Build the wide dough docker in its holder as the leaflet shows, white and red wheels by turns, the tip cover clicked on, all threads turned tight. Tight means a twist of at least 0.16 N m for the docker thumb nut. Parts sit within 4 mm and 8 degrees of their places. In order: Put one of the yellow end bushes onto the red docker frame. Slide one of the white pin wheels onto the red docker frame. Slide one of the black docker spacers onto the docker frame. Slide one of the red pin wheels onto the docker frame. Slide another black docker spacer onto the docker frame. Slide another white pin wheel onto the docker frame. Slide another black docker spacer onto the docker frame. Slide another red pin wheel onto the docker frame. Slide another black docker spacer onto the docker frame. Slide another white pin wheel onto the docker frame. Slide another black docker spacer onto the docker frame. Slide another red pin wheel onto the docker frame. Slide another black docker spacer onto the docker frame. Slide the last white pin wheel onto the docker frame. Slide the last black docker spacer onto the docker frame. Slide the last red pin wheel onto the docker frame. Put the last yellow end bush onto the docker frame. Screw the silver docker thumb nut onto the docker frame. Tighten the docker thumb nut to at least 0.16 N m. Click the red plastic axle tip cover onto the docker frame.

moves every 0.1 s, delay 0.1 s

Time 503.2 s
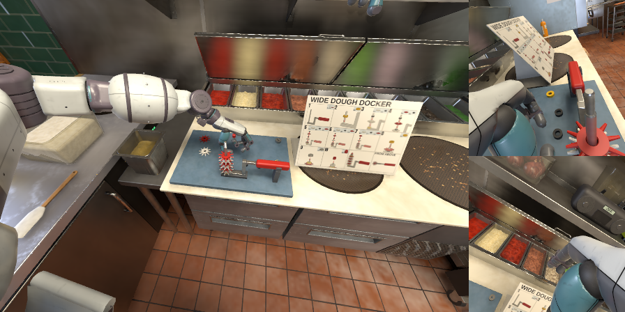C548 R566512366499600500525500597119t521486652i530630654m506630655e633527285 L502634371509596472402504482017t524468634i526416636m509446593e377546331 E514548

L519519495501518500500e529517516
L519523492500514500500e527517514
L518521492500509500500
L511513496501505500500
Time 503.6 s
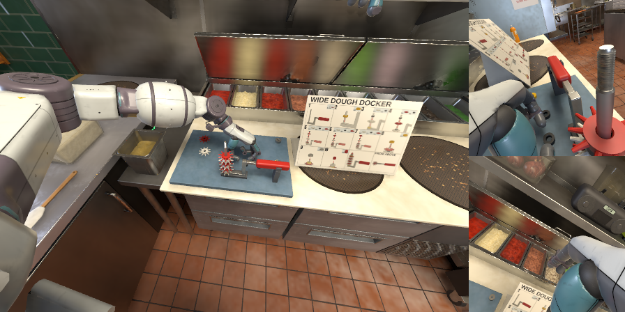C548 R566512366499600500525500597119t521486652i530630654m506630655e633527285 L510643368502596472400504507017t524468634i526416636m509446593e388554338 E514548

hold
hold
hold
L500505499t500498500i500502500
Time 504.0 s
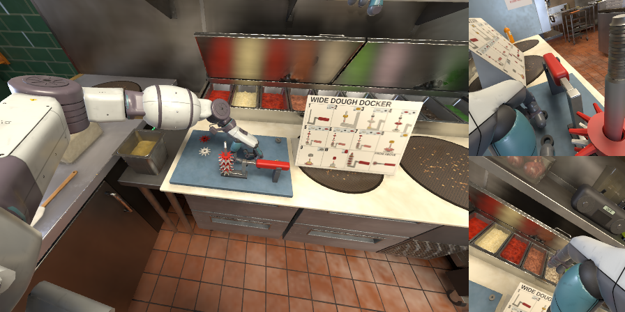C548 R566512366499600500525500597119t521486652i530630654m506630655e633527285 L512645367501596472401504510017t524468634i526416636m509446593e392556339 E514548

L500509499t500495500i500505500
L500507500i500505500
Li500506500
L500500500t500498500i501505500
